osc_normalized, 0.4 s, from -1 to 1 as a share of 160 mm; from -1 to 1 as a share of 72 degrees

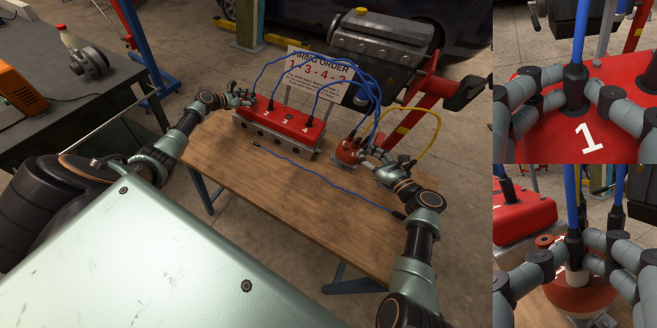R 704 -68 142, 63 76 -17, 77 -64 -2, 9, tips 0 -13 144, 12 13 146, -12 13 146. L 728 421 147, 89 -32 -31, -34 -94 1, 13, tips 0 15 144, 12 -15 147, -12 -14 146. Base. Camera 114 41 694, 47 31 -83, 55 -83 0

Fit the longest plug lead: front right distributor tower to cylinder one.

[-0.005, -0.002, -0.015, 0.000, 0.000, 0.000, 1.00, 0.000, 0.000, 0.000, 0.000, 0.000, 0.000, 0.000, 0.000, 0.000, -0.003, -0.003, -0.017, 0.000, 0.000, 0.000, 1.00, 0.000, 0.009, 0.002, 0.000, 0.000, 0.000, 0.000, 0.000, 0.000, 0.000, 0.000, 0.000]
